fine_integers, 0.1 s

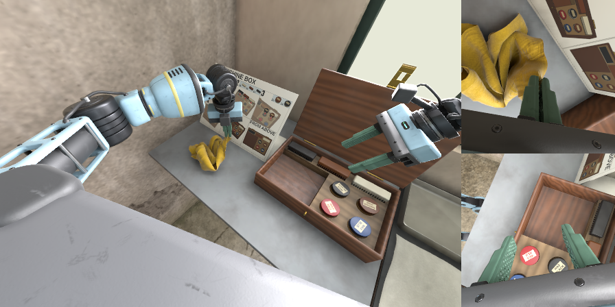R 497 -154 251, -5 55 -83, 98 19 7, 61. L 600 197 118, 7 -6 -100, 32 -94 8, 2. Base. Head 20 50. Camera 159 27 562, 60 22 -77, 34 -94 0
49701,-15408,25092,-16840,-20830,-5802,6101,60020,19715,11771,30273,5005,836,190,0,0,0,3490,8730

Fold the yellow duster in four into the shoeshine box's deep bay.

47446,-15298,24381,-16742,-19227,-7228,6101,58297,18275,15867,30208,3645,1115,0,-6,1,2,3496,8730
